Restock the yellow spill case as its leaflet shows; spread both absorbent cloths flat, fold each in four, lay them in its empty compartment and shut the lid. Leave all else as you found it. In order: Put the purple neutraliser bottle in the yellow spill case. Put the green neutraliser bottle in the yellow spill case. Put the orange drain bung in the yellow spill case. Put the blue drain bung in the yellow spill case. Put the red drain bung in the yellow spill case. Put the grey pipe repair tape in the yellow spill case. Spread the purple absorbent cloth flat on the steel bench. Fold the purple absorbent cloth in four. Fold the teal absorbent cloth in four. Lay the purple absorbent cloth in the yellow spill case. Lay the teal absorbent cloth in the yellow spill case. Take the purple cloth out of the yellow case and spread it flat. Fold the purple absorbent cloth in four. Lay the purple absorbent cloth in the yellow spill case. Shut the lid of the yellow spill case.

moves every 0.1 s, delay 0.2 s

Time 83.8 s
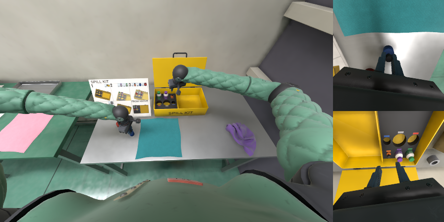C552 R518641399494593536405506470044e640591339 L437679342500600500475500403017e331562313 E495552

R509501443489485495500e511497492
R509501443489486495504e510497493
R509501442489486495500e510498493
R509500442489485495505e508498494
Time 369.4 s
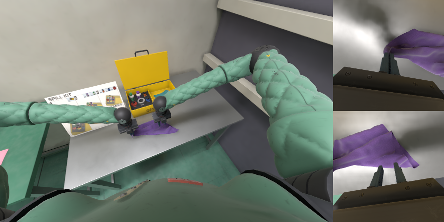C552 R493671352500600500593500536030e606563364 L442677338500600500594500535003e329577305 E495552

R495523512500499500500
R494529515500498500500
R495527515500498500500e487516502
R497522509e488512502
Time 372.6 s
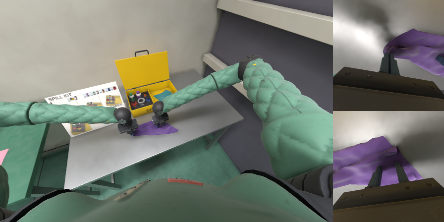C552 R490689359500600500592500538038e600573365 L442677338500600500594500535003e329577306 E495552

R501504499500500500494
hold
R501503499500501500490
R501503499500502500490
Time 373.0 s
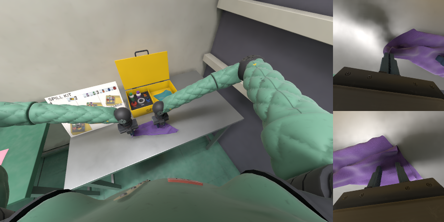C552 R490689359500600500592500538038e600573365 L442677338500600500594500535003e329577306 E495552

R501503499500502500490
R501503499500501500490
R502503499500501500490
R502503499500502500493
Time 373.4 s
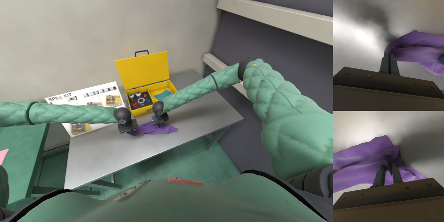C552 R490689359501600500593500536015e600573365 L442677338500600500594500535003e329577306 E495552

R502503499500502500495
R502502499
hold
R502501499500500500500
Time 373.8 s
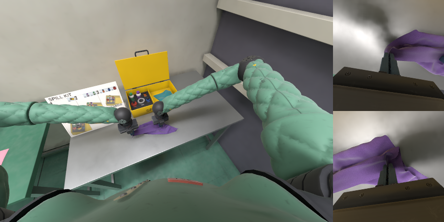C552 R490689359500600500594500534003e600574365 L442677338500600500594500535003e329577306 E495552

hold
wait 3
R503486501 L500487499
R504469502 L500474499
R505454502 L499465500e496483499
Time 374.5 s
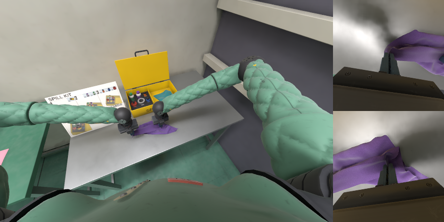C552 R490687359500600500594500534003e601572365 L442676338500600500594500535003e329576305 E495552

R506446502 L499460500e496481499
R507442504 L500457500e497480500
R508443505 L500457502500499501500e497478501
R509443508 L501456504
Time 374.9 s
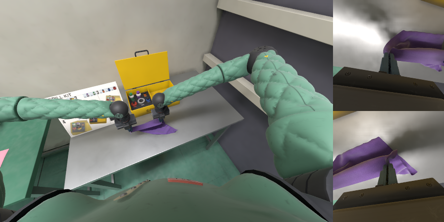C552 R491667360499600500594501534003e606560364 L442660338501600500594499535003e326569304 E495552

R510444510e513464495 L502455506
R512445513 L504453509
R514445514 L505452511e505477510
R517444517 L506450514e506473512
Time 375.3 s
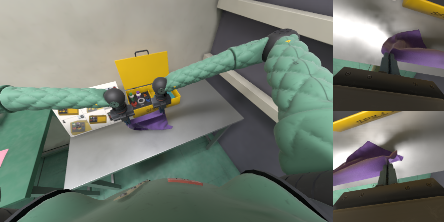C552 R494643364499600500594501534003e613544362 L443641342501600501593499536004e326560304 E495552

R519447520 L507450516
R520450524 L508451519499500502490
R523451528e517475488 L510452523
R527458533501499498500 L513459529
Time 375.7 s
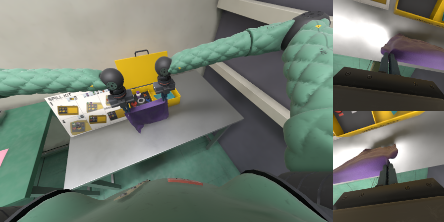C552 R500619373498600499594502534004e621533357 L448618351502600501593498535003e328550309 E495552

R531467540501499498490 L516468535
R535482546 L520482541e529491535
R537496549 L521495545e533496537
R537507548 L521507545e534502536
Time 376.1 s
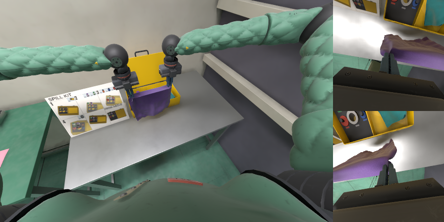C552 R509609389497600498593504535003e629528352 L458608367503600501594497535003e337544320 E495552

R536513546502500496500 L520514543e534506534
R532513539 L515514536
R526509530 L510510526
R518504517 L502506512
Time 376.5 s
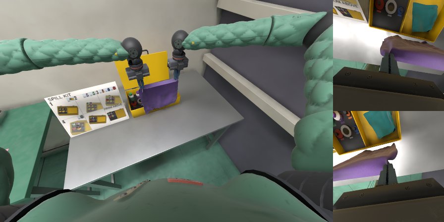C553 R519613403497600498593503536003e632532349 L467612383502600501594497535003e350545332 E495552

R512500508 L496502502
L492499497
hold
hold
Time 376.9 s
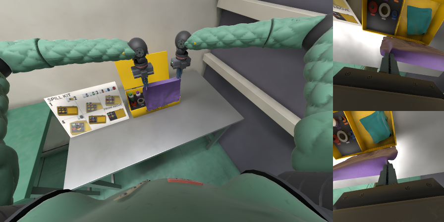C553 R522614407497600499593503536003e633533349 L469614387503600501594497535003e353546335 E495552

hold
hold
hold
hold
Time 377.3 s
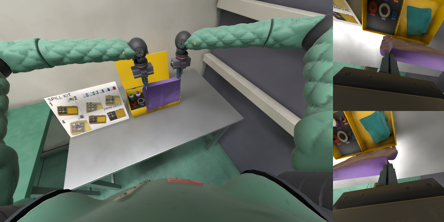C553 R522615407497600499593503536003e633533349 L469614387503600501594497535003e353546334 E495552

hold
hold
hold
hold
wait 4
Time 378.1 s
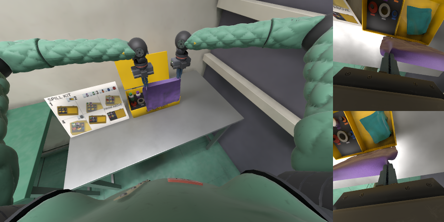C553 R522614407497600499593503536003e633533349 L469614387503600501594497535003e353546334 E495552

R511514497 L494515491
R514530491e500512502 L496531485
R518541482e505516499 L500542476
R521541475e510519496 L503543468
R524542467e514520493 L506544460
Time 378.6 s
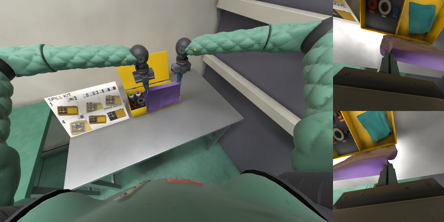C553 R523625403497600499593503536003e635537348 L471624383503600501594497535003e354551335 E495552

R526540463e513518492 L508541456
R526540462e514518491 L508541455
R525539462e513520491 L508541456
R525539463e513518491 L507541456
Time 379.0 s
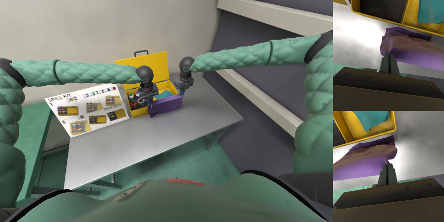C553 R530644385497600499593503536003e642544344 L478643365503600502594496535003e355561336 E495552

R525541463 L507542456
R525538464 L508540457
R525538463 L507540455e516528506
R525538461 L508539454e517528506
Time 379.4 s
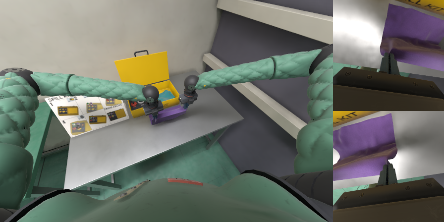C553 R537661369497600499593504536003e649553338 L484661349503600502594496535003e360573338 E495552

R525537461 L507538454e518530505
R524532464 L506534456e516530503
R523529466 L505531459e517529502
R520523472 L503524465e515523502
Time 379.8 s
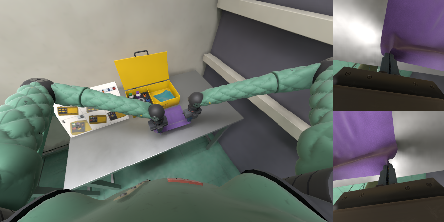C552 R543676352496600499593504536003e654562332 L490675332503600502593496535003e367586340 E495552

R518519478 L501520470e513518502
R517516481 L500518473e512516502
R516514484 L499516475e511515501
R514509490 L496510482e507509501
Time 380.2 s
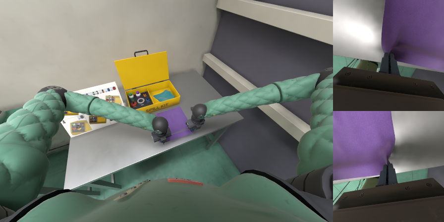C552 R547683342497600499593504535003e657567329 L494683322503600502593496535003e372595340 E495552

L493504490e503502501
R508500502 Le501499501
hold
hold
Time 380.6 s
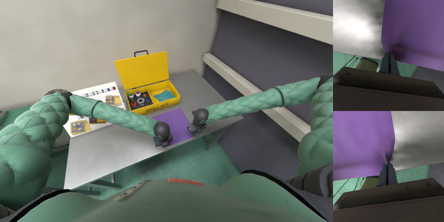C552 R548685339496600499593504535003e658568327 L495685320503600502593496535003e374598340 E495552

hold
hold
R509499503502500496529 L491501495498499504529
hold
hold
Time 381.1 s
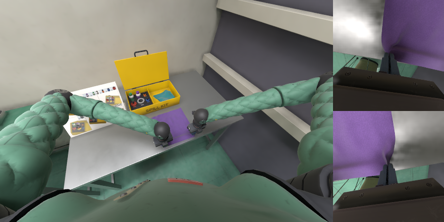C552 R549685340498600499594502535013e658568327 L494685319502600501593498536023e374598340 E495552

L498499499500500502500
R499496499 L499497500
R499484499500501499500 L499484500500502500500
R499472500500504499500 L499472500500505500500e499479508
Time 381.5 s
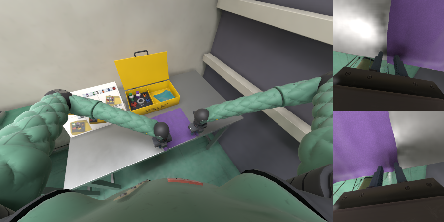C552 R550684340500600500594500535032e659568327 L493685319500600500593500536032e374598340 E495552

R498468502500514500500 L498468502500514500505
R497473505500523500504e503491498 L497473504500523500504
R496480508500527500500 L496479508500527500500
R495486511500528500506 L494486510500528500505
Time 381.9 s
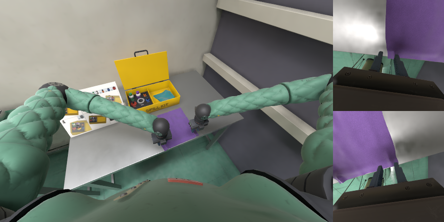C552 R550674342500600500599500517032e661563325 L492674320500600500599500517033e373587344 E495552

R494491514500528500500 L492491512500528500500e498474505
R493493516500528500500 L492493514500528500504e498473505
R493495516500528500500 L491495516500528500500e498473504
R493495517500528500504 L490496517500528500500
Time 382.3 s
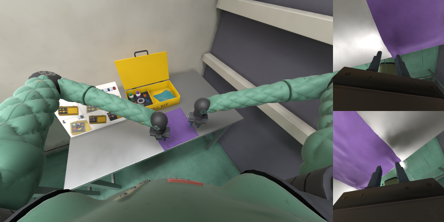C552 R548670348500600500597500476038e661564325 L490669326500600500597500476040e373575346 E495552

R493497518500528500500 L490497518500528500500
R492498519500528500500e490505510 L490498518500528500504
R492498520501528500500e488505511 L490498519500528500500
R492498520501527500504e489506510 L490499520500528500500
